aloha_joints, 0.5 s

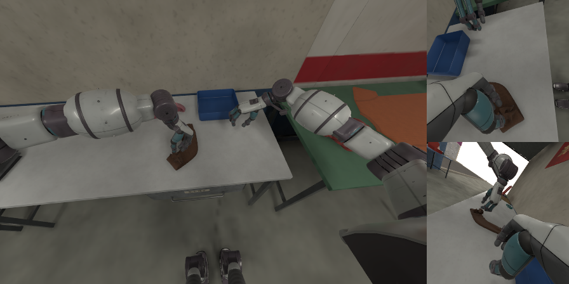R joints 60 51 -50 92 108 -63 -64, 667 -198 921, 2 26 -97, 10 96 26, 37, tips 22 29 153, 30 86 155, 6 87 154. L joints 91 45 -94 113 71 -74 18, 550 125 901, -30 40 -87, -53 69 50, 22, tips 21 -37 153, 30 -79 155, 5 -79 155. Torso joints 521. Base. Head -6 54. Camera 157 -8 1485, 58 -6 -81, -10 -100 0
[1.588, 0.785, -1.635, 1.975, 1.239, -1.297, 0.307, 0.19, 0.021, -0.037, 0.153, 0.030, -0.079, 0.155, 0.005, -0.079, 0.155, 1.045, 0.892, -0.873, 1.612, 1.883, -1.099, -1.116, 0.31, 0.022, 0.029, 0.153, 0.030, 0.086, 0.155, 0.006, 0.087, 0.154, 0.521, 0.000, 0.000, 0.000, -0.100, 0.951]

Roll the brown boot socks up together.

[1.489, 1.000, -1.573, 2.136, 1.102, -0.991, 0.287, 0.18, 0.021, -0.037, 0.153, 0.030, -0.080, 0.155, 0.005, -0.079, 0.155, 1.045, 0.892, -0.874, 1.612, 1.882, -1.099, -1.115, 0.31, 0.022, 0.029, 0.153, 0.030, 0.087, 0.155, 0.006, 0.087, 0.154, 0.521, 0.000, 0.000, 0.000, -0.097, 0.949]
